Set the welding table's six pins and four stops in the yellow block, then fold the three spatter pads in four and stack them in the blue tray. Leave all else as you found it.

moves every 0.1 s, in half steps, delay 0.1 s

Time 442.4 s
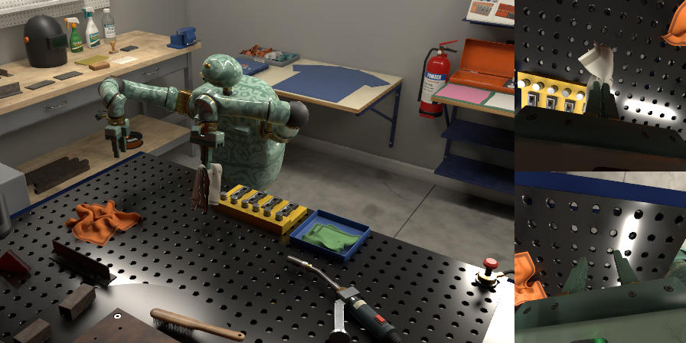C528 R368730718500600500524500597044e349685788 L460709646495597478417509556003e533667666

L561496461497498495500
L561496461496498493500
L559496462
L559496462495500496500
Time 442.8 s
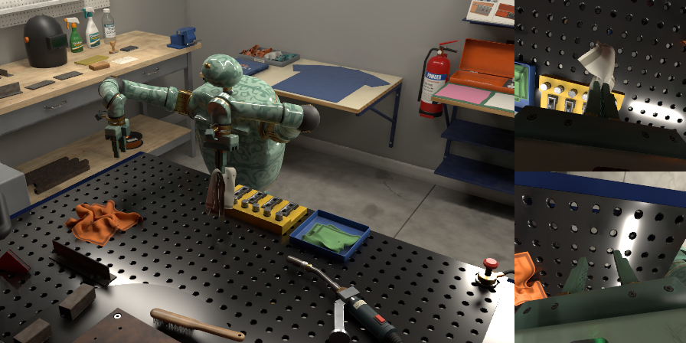C528 R368730718500600500524500597044e349685788 L473709638499597476418513555003e542670666

L561496461495500496500
L561496461496500493500
L559496462
L560496464497500495500
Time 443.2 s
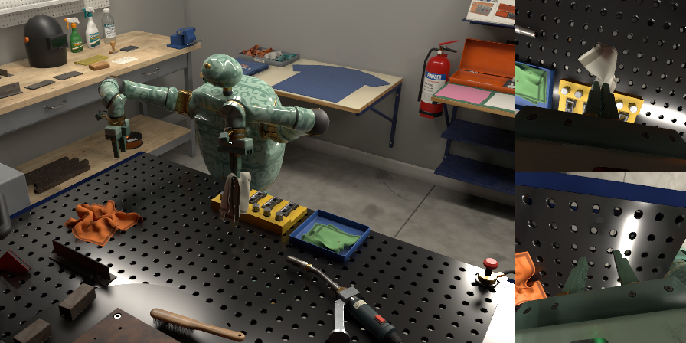C528 R368730718500600500524500597044e349685788 L485709629502596474418516555003e550673667

L560496464495500496500
L559496462494498494500
L559496462
L561496461497500495500
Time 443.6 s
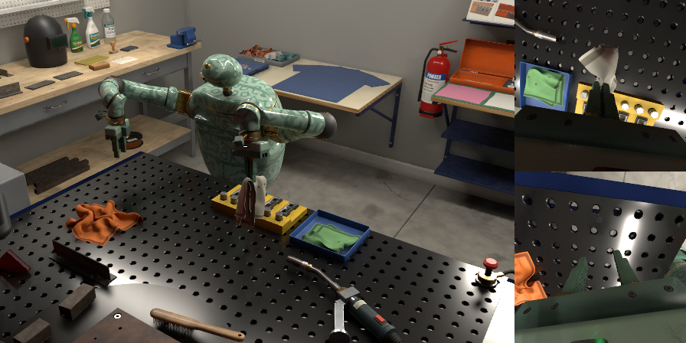C528 R368730718500600500524500597044e349685788 L498708621505596472419520555003e557677668

L562496463497500495500
L562496468496500493500
L564498471496498493500
L567498476499498494500
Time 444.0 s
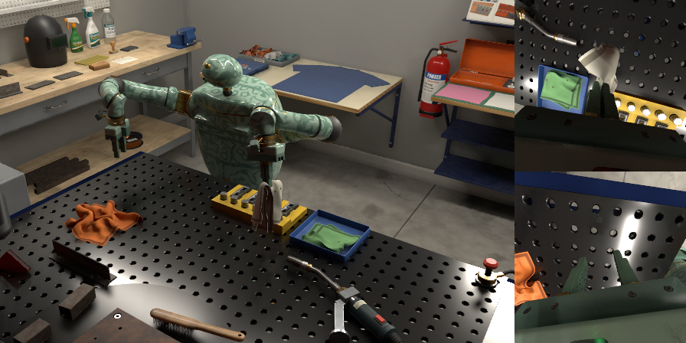C528 R368730718500600500524500597044e349685788 L511707613508595470420524554003e562681669

L569498482502498492500
L569498487504498491500
L569500491504496491500
L573500494504496491500
